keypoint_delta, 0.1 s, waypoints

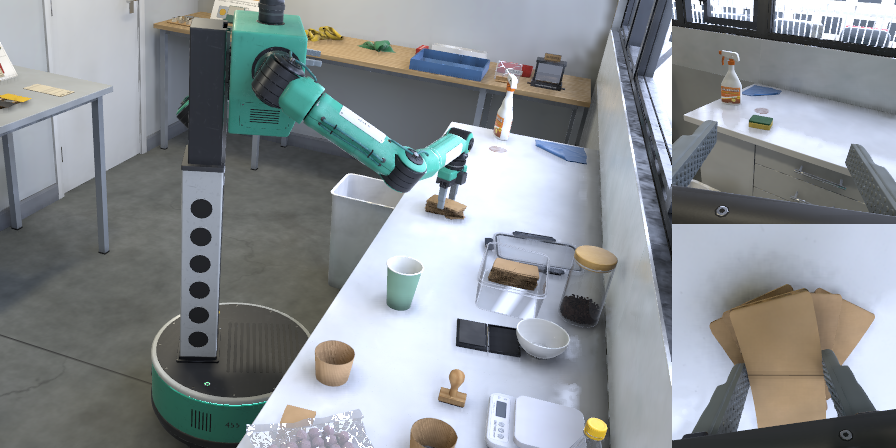R 448 880 2041, -1 100 0, 61 0 80, 61. L -5 593 2598, 100 7 6, 5 7 -100, 110. Base. Camera 920, 5 44 90, 99 -10 0

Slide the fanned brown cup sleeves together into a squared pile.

R499500499510500504489501495 L499500500501500500501500500 B500500500
